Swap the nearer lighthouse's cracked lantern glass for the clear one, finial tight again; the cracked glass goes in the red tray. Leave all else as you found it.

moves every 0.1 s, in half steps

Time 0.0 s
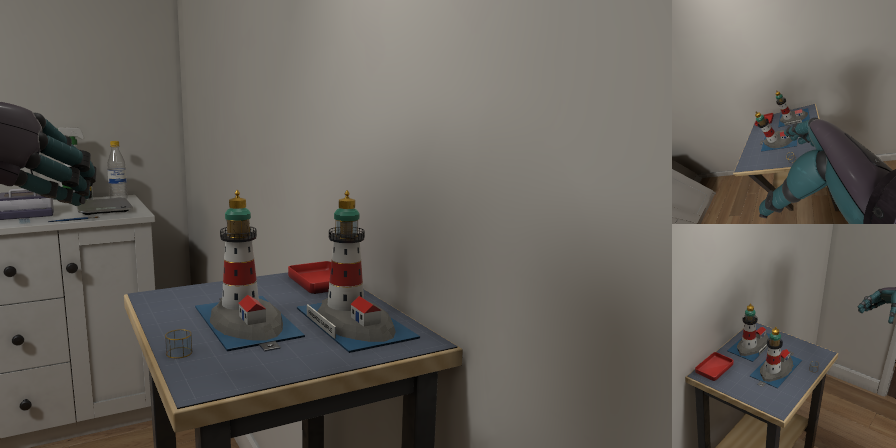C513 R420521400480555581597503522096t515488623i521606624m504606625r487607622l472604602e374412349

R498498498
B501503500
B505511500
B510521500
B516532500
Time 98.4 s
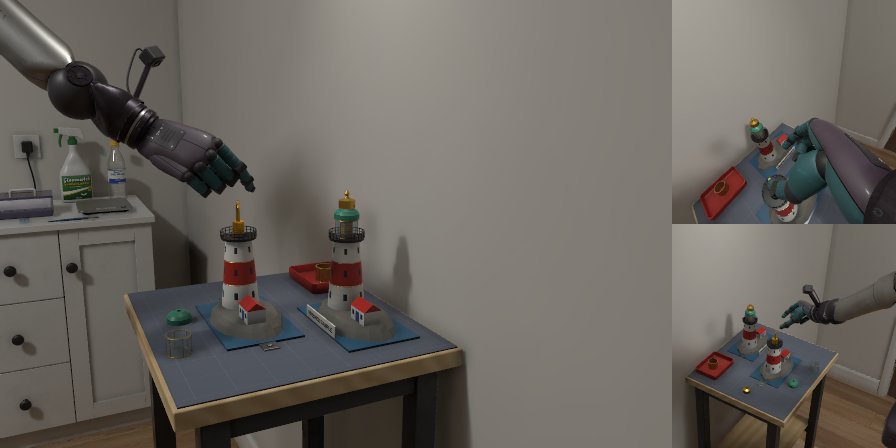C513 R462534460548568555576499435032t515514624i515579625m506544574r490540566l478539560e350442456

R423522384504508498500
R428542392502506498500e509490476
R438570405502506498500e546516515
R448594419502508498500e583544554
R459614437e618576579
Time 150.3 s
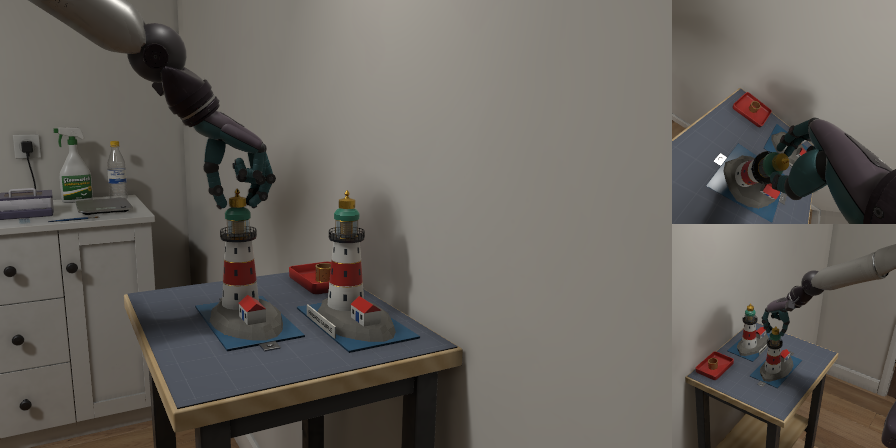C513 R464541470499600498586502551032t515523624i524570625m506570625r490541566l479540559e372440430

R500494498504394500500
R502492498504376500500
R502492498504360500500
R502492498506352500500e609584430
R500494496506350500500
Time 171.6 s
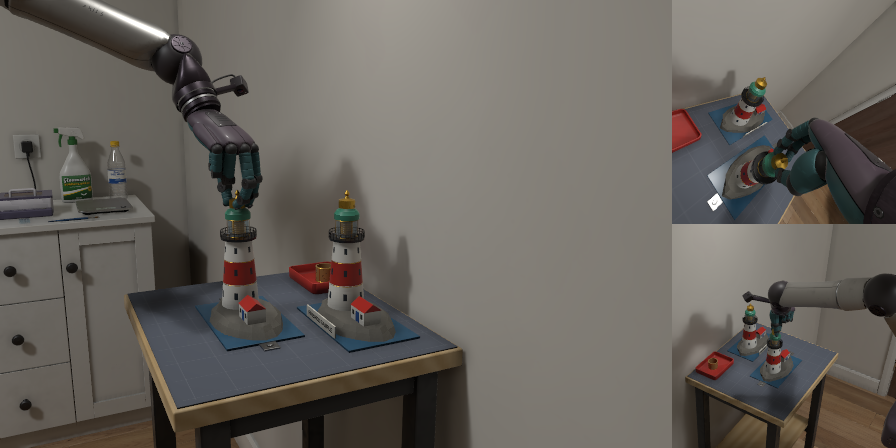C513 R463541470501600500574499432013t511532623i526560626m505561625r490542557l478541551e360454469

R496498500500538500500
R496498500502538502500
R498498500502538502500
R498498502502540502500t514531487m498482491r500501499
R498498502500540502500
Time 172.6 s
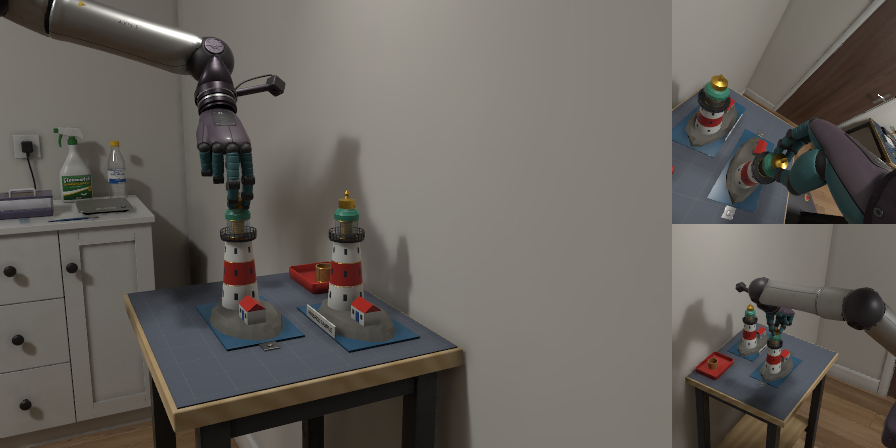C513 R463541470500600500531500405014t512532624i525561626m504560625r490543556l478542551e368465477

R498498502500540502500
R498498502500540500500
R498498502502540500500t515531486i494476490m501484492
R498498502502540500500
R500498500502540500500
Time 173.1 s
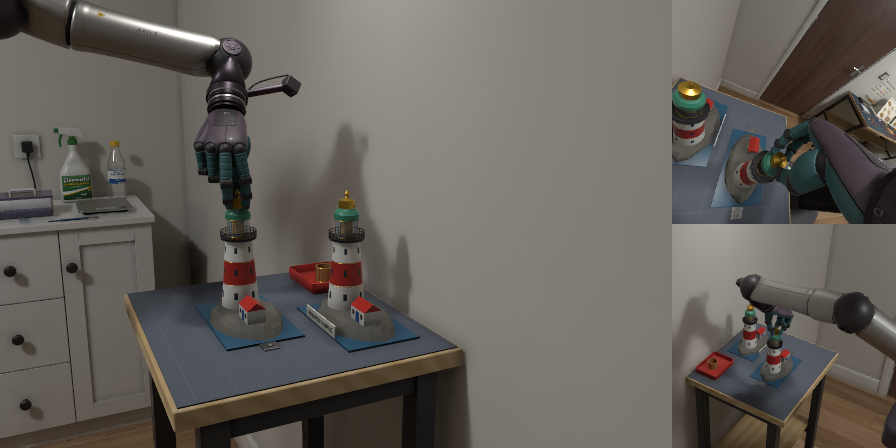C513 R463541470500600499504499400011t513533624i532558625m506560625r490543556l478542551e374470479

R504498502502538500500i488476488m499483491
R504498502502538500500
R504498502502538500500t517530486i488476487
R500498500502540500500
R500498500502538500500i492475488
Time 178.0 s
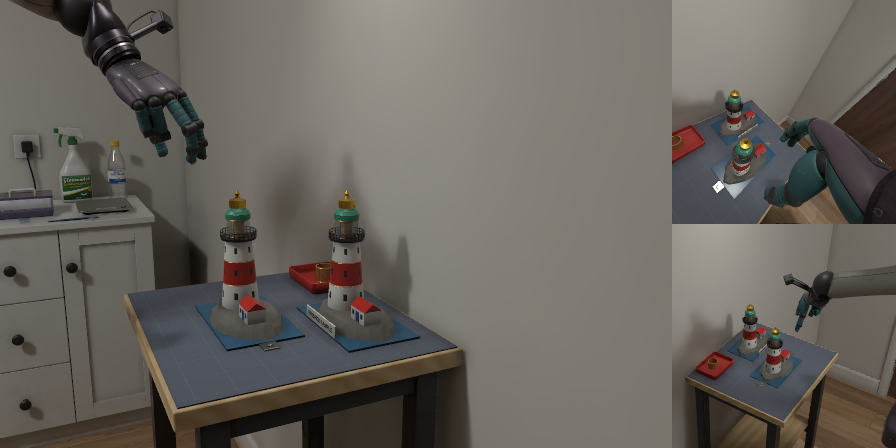C513 R444522462518597519573500432070t515504624i524589625m506590625r490540566l478539560e336436443

done
